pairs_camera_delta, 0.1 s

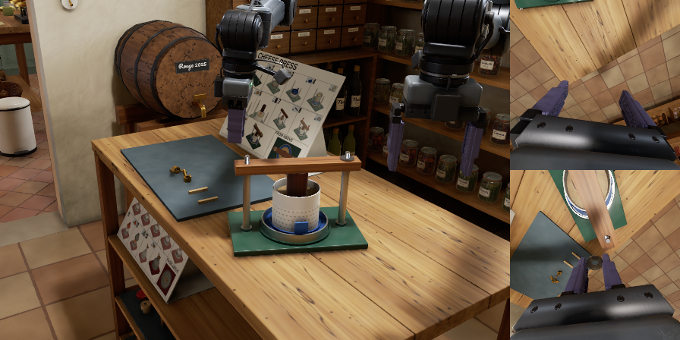R -39 -74 1055, -6 90 42, -10 42 -90, 29. L 255 -11 752, -2 91 40, 99 7 -12, 94. Base. Camera 1399, 1 -92 -40

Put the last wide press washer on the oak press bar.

R: position x=+23 y=+1 z=-32 rotation rx=-0.3 ry=-9.8 rz=-7.6 grip=-12 | L: position x=+0 y=+0 z=+0 | base forward=+0 left=+0 turn_left=+0.0
